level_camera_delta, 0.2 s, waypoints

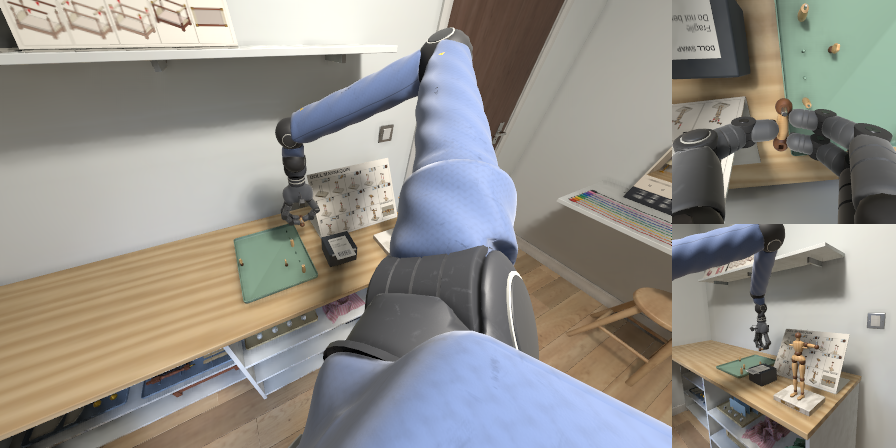R -144 583 709, -2 100 1, -97 -2 -26, 9, tips 0 -17 158, 15 15 160, -15 14 161. Base. Head -56 40. Camera 725, 0 65 76, 100 0 0

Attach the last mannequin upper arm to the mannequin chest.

R537484502500523498491t500505497i500497498m500496498 B500500500 E501500
